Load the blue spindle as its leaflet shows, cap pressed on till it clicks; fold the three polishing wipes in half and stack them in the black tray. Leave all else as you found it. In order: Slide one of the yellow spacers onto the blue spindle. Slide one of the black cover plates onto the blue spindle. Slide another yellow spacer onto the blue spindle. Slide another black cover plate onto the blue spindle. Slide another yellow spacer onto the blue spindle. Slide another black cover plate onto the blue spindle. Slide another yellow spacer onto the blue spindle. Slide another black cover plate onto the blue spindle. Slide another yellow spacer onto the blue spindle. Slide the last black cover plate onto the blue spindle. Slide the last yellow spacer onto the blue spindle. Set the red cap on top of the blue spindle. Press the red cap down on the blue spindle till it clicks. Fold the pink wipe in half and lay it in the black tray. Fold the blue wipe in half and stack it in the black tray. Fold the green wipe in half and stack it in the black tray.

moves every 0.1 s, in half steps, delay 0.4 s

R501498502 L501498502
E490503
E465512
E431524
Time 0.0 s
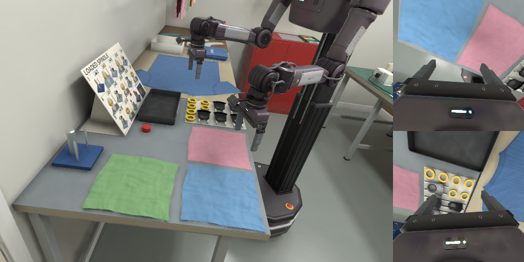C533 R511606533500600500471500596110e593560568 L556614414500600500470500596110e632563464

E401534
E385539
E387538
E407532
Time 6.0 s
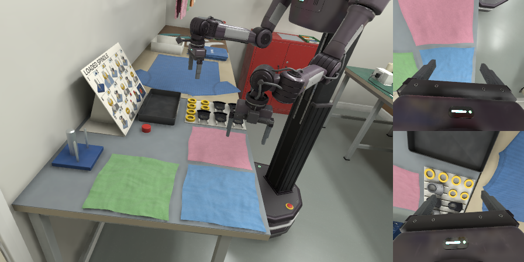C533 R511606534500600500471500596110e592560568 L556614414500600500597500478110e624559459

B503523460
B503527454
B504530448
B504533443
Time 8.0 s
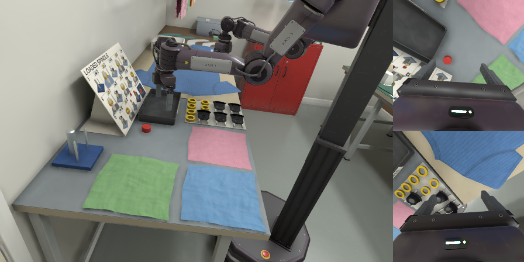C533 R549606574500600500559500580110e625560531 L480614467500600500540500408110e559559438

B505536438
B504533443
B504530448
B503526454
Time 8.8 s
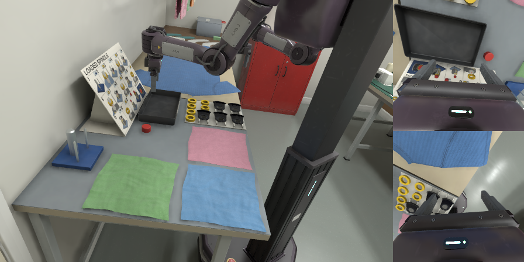C533 R573606578500600500586500551110e626560508 L467614506500600500501500400110e528559450

B501508487
hold
hold
hold
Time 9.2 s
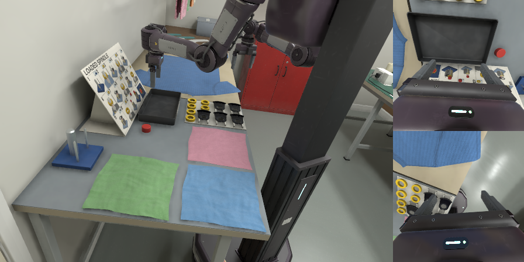C533 R579606577500600500591500542110e625560502 L467614516500600500492500400110e521559455

hold
hold
hold
hold
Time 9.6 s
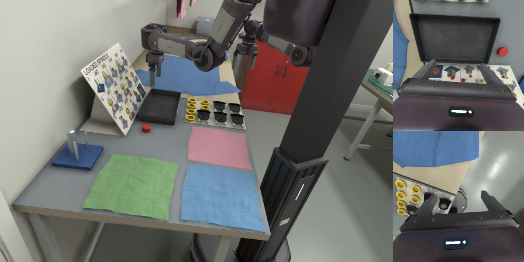C533 R580606577500600500591500541110e624560501 L467614518500600500490500400110e520559456

R503506499e499506506 L503506499e493506501
R503522499e499520506 L503520497e493520501
R503536497e499534506 L503534497e494534499
R503542499e499538506 L503540499e492540499
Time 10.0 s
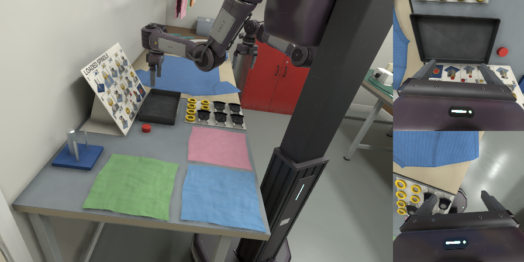C533 R580606577500600500591500541110e625560501 L467614518500600500490500400110e520559456

R503538499e499538506 L501538498e495538502
R501528498e498532505 L501528498e498532505
L503510499e498516505
hold
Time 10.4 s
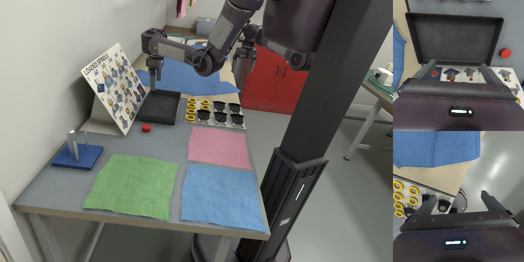C533 R580612577500600500591500541110e625565501 L467620518500600500490500400110e520564455

hold
hold
hold
R503500499 E502500
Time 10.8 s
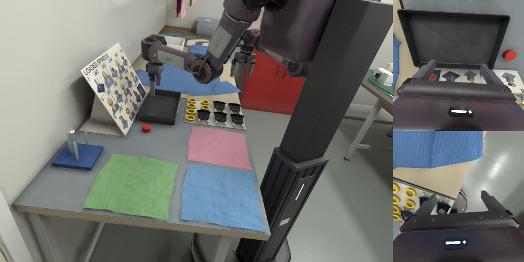C533 R580617577500600500591500541110e624572501 L467626518500600500490500400110e520571456

E519494
E548484
E578474
E596468
E593469
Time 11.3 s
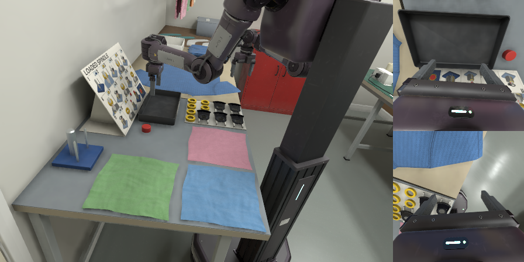C533 R580617577500600500591500541110e624571501 L467626518500600500490500400110e520571456

E570477
hold
hold
hold
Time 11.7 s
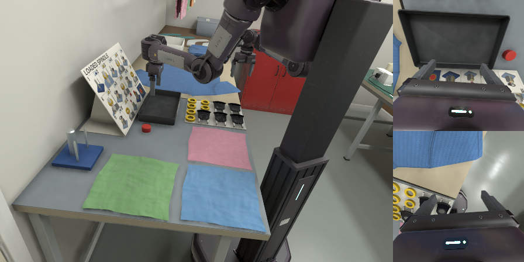C533 R580617577500600500591500541110e624571501 L467626518500600500490500400110e520571456

hold
hold
hold
hold
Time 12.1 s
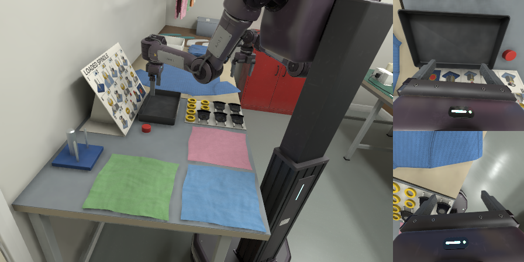C533 R580617577500600500591500541110e624571501 L467626518500600500490500400110e520571456

hold
Re493494510
hold
Re489490515
hold
Re487490517 L503498498500500500460
R514500495 L509498496500496500460
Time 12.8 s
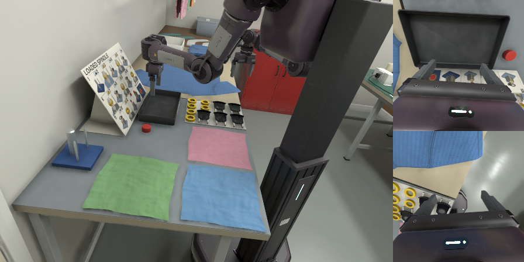C533 R580617577500600500591500541110e624571501 L467626518500600500490500400110e520570456

R527500493 L517500493500492500460
R545504487 L529502489500486500500
R560504484 L538502485500482500500
R572504480 L546504482500476500461
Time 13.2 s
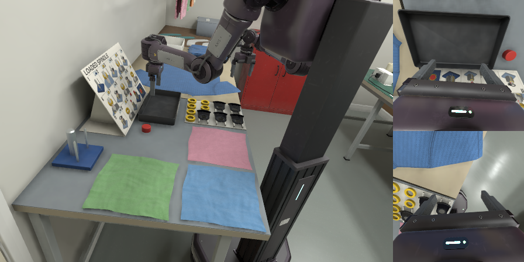C533 R580617577500600500591500541110e622570503 L467626518500600500490500400110e520570456

R555504485 L552506480500474500500
R524502492 L537504486500482500500
L514502495500492500500
hold
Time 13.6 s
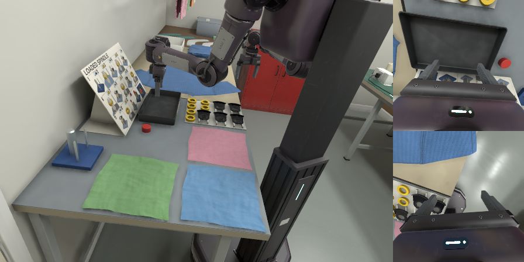C533 R589618575500600500591500541110e623572498 L472626516500600500500500400086e526573454

hold
R502498499
hold
hold
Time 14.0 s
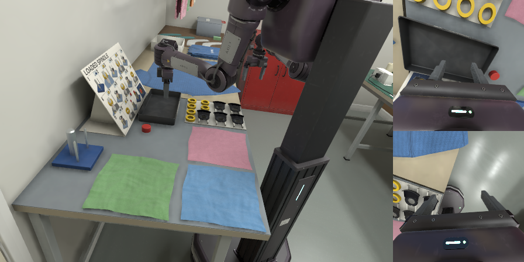C533 R596619573500600500591500541110e624573495 L480627513500600500514500401061e532575450

R505496496 L503498498
L503498498
hold
hold
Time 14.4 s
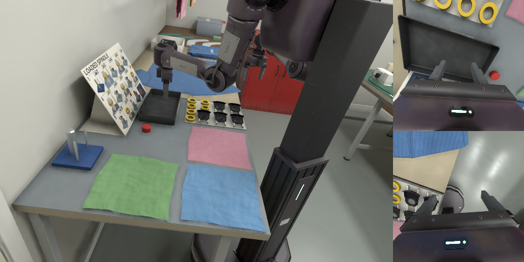C533 R596619573500600500591500541110e624573495 L480628513500600500514500401061e532575450

L509500496500496500500
L520502490500490500500
L531504488500484500500
L538508485500480500500
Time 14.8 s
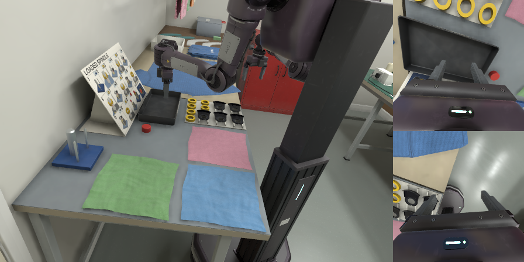C533 R596618573500600500591500541110e624573494 L480628513500600500514500401061e532575450

L548510480500476500500
L555512477500472500500
L561514476500468500500
L563514474500466500500
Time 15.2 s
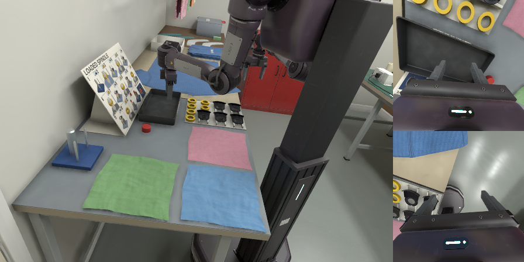C533 R596618573500600500591500541110e624573494 L485629511500600500523500403061e535575448

L561514476500468500500
L558514478500470500500
L549512479500472500500
L540510484500478500500
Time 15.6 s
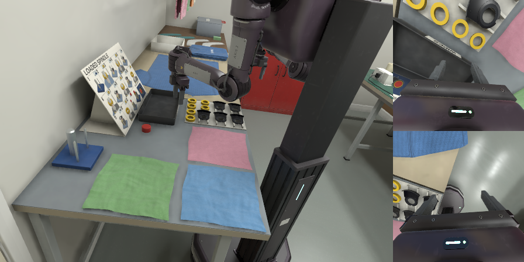C533 R596618573500600500591500541110e624573494 L497632506500600500545500410061e543577438

L531506488500484500500
L523504491502488499500
L513502493
hold
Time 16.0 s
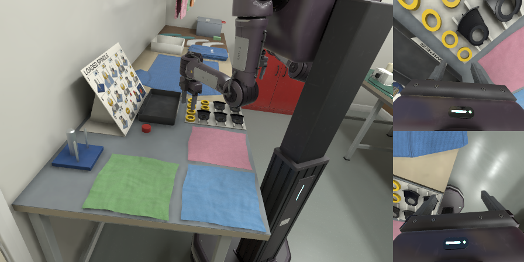C533 R596618573500600500591500541110e624573495 L509635502500600500563500423061e546577426

L500498500500500500500
hold
hold
L500500497
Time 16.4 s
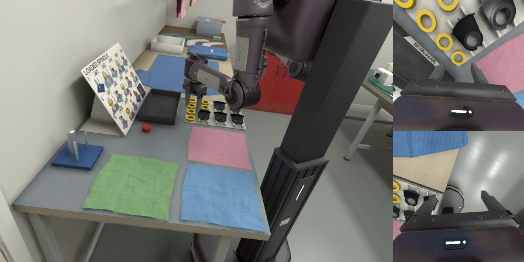C533 R596618573500600500591500541110e624573495 L513636500500600500569500427061e547576422

L500506497
L500516497
L499528496
L499536496
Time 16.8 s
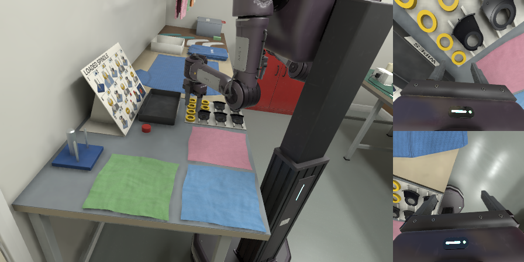C533 R596618573500600500591500541110e624573495 L513636500500600500569500427061e547576422

L501540494
L500538497
L502532499
L502526499
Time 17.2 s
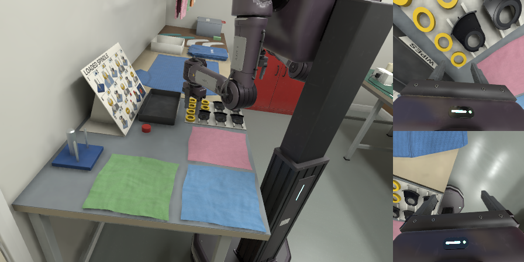C533 R596618573500600500591500541110e624573495 L513641500500600500569500427061e543576420

L502518499
L502508499
hold
hold
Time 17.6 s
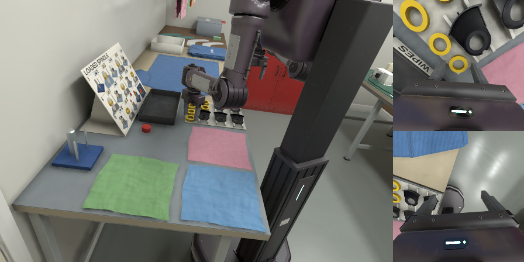C533 R596618573500600500591500541110e624573495 L513649500500600500569500427061e536576418

hold
hold
hold
L499500498
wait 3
L502498499500500500460
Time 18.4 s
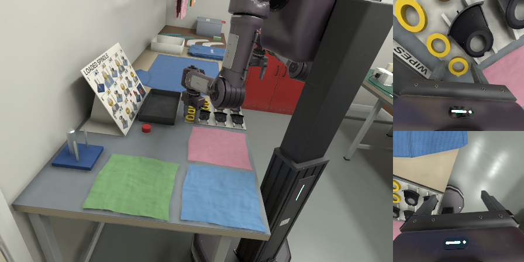C533 R596618573500600500591500541110e624573495 L512651500500600500569500427061e534576418

L502498499500500500460
L502498499500500500460
hold
L500500500500500500460
L500500500500500500460
L502500499500500500490
L502500499500500500490
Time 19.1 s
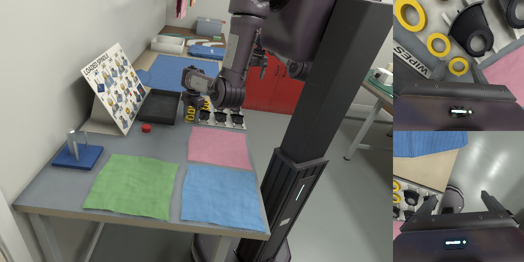C533 R596618573500600500591500541110e624573495 L512651500500600500569500427060e534576418

L502500499500500500490
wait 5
Le516500498
Le528500497
Le525502497
Le523502498
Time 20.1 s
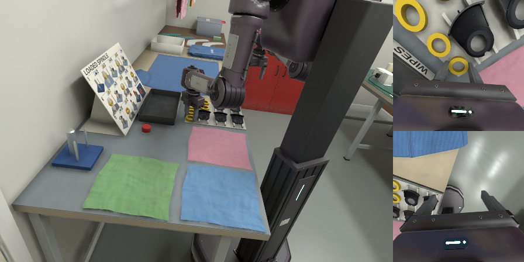C533 R596618573500600500591500541110e624573495 L512651500500600500569500427045e534576418

Le522500499
R500498497 Le518500502
Le517500503
L500490497
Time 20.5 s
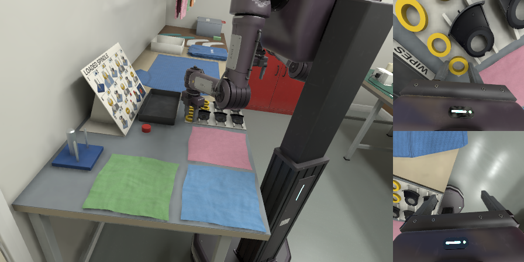C533 R596618573500600500591500541110e624573495 L512651500500600500569500427045e539576417

L500474497
L495458496501496502500
L489448488500492500500
L480452475500484500500
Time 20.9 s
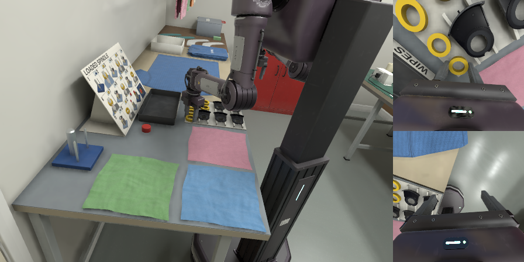C533 R596618573500600500591500541110e624573494 L512651500500600500569500427045e543576417

L466468463500474500500
L457482454500466500500
L454488454500464500500
L453490452498466501500
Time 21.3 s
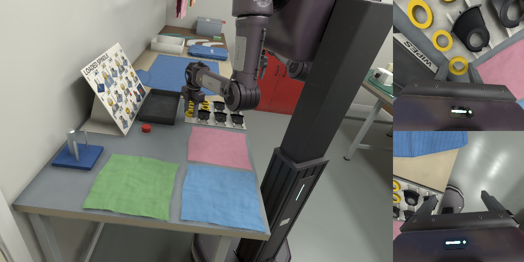C533 R596618573500600500591500541110e624573494 L511643499500600500571500429045e546575416

L455492451498466501500
L453492452500464500500
L453490452500464500500
L453490452501464502500
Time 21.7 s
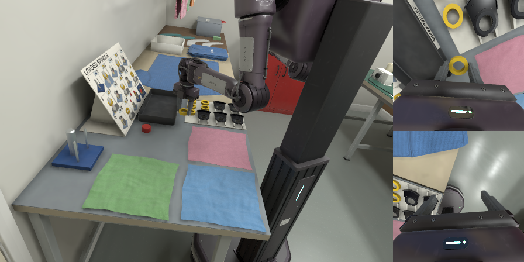C533 R596618573500600500591500541110e624573494 L502637490500600500586500448045e552574414

L453492452500464503500
L455492451498466501500
L454490450500466500500
L453490452500464500500
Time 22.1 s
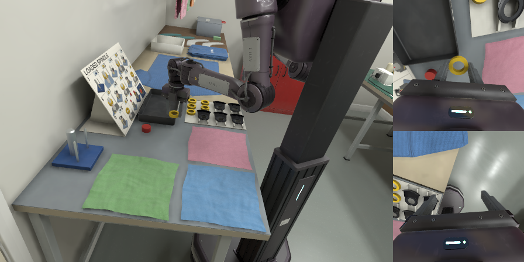C533 R596618573500600500591500541110e624573495 L492636479501600500596499473045e556574416

L453490452500464500500
L455490451500466500500
L456490453498466501500e474506509
L456490453498464501500e469506505
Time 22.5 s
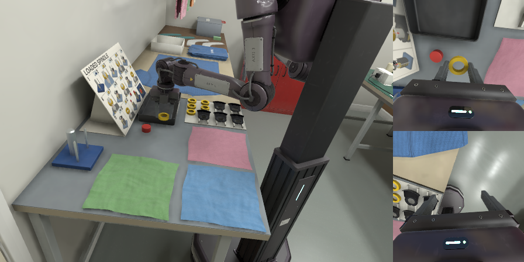C533 R596618573500600500591500541110e624573495 L481634469500600500600500500045e558574421

L455488451500464500500
L456488453500466500500
L459488453498466501500
L459486453498464501500
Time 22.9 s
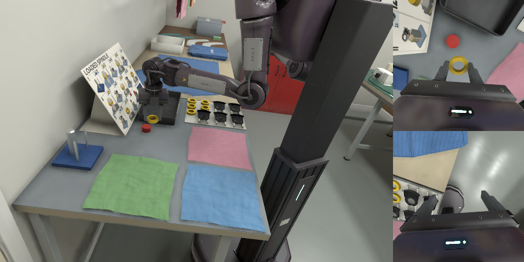C533 R596618573500600500591500541110e624573495 L471632458500600500596500527045e555576425

L458486452500464500500
L459486453500466500500
L459486453500466500500
L460486452500464500500
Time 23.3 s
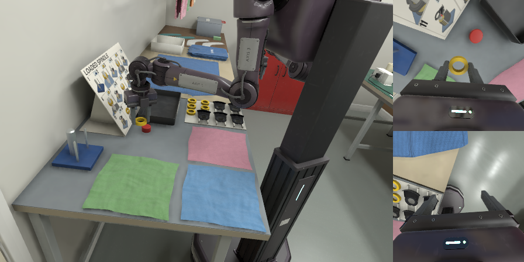C533 R596618573500600500591500541110e624573495 L461630448500600500585500552045e549577428

L462484454498464501500
L462484454498464501500
L463484455500466500500
L463482455501466502500
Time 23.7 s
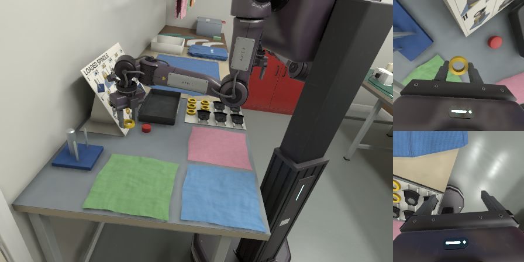C533 R596618573500600500591500541110e624573495 L451627438500600500568500574045e540577429

L463482455500464503500
L466482456498466501500
L466482456500468500500
L470484462500470500500
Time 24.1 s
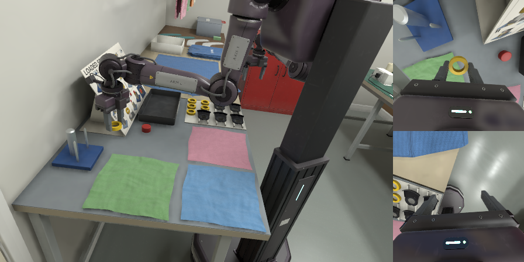C533 R596618573500600500591500541110e624573495 L442624428501600500545500589045e531577428

L475486469500474500500
L482488476500480500500
L503498500500500500500
L511502509
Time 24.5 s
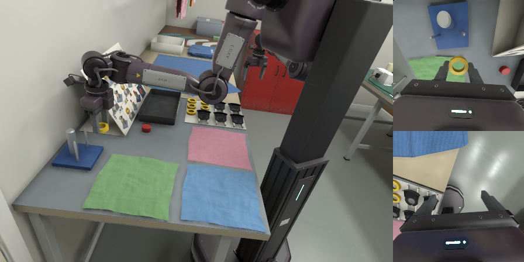C533 R596618573500600500591500541110e624573495 L433620418500600500520500598045e522575426

hold
hold
hold
L499498498
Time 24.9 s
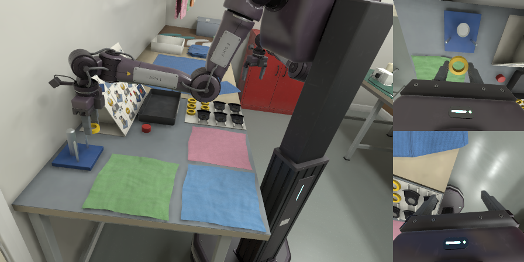C533 R596618573500600500591500541110e624573495 L429619414500600500508500600045e517574425

L487498499
L473498500
L460498502
L451500504500498500500
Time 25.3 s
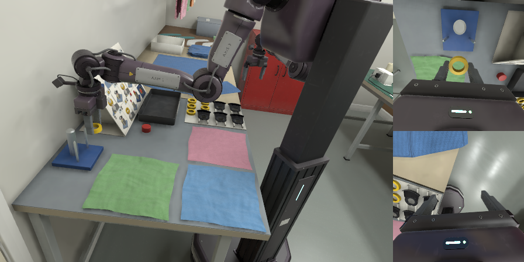C533 R596618573500600500591500541110e624573495 L430619414500600500510500600045e518574425

L448500503501496502500
L450498502500496503500
L457496502498496501500
L468496501500496500500
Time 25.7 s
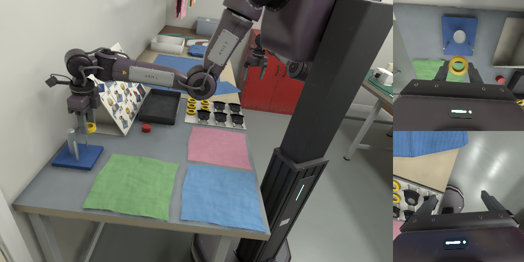C533 R596618573500600500591500541110e624573495 L424619415501600500510500600045e512572425

L483498500
hold
hold
hold
